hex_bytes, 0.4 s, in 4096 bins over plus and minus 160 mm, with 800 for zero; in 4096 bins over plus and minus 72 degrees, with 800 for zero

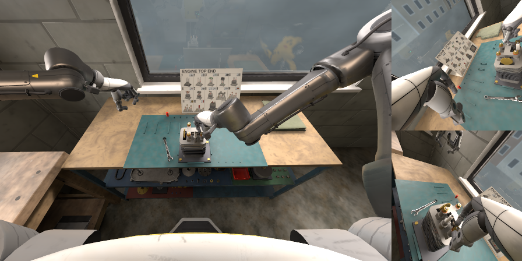R 28 460 363, -1 100 3, -56 -3 82, 5, tips 17 35 122, 18 66 124, 6 46 79, -11 44 71. L -287 372 448, 0 100 0, -58 0 -81, 13, tips 16 -30 123, 18 -72 124, 7 -47 80, -11 -44 71. Base. Head 0 50. Camera 669, 0 77 64, 100 0 0

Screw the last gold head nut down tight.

7F57F97FD7FB7DCB33FF780B84F7EE80F7B57D68057FF7B98007FE7BB802800800800800800E03800800800800800800800800800800800800800800800800800
